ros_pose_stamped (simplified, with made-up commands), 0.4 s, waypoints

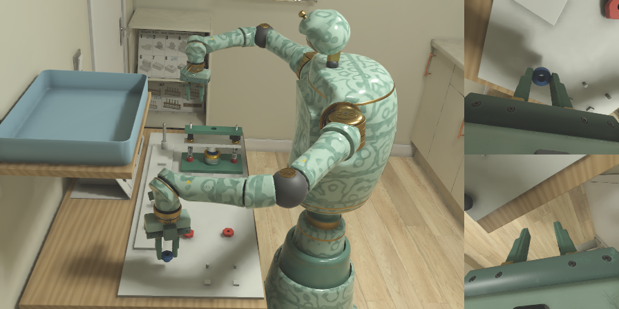R 480 -406 141, -1 -1 -100, 97 -26 0, 42. L 536 436 66, 1 0 -100, -97 -26 -1, 30. Base. Camera 474 1469 964, -7 -86 -50, -100 5 7
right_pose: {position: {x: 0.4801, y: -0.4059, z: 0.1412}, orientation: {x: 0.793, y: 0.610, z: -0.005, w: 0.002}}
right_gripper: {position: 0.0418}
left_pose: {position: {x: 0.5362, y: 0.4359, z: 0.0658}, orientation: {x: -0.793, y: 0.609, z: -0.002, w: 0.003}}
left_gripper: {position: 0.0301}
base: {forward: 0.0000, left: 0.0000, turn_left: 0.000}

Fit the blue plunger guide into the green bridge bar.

right_pose: {position: {x: 0.4800, y: -0.4062, z: 0.1410}, orientation: {x: 0.793, y: 0.609, z: -0.005, w: 0.002}}
left_pose: {position: {x: 0.5044, y: 0.2978, z: 0.1158}, orientation: {x: -0.793, y: 0.609, z: 0.000, w: 0.003}}
left_gripper: {position: 0.0216}
base: {forward: -0.0001, left: 0.0000, turn_left: 0.000}
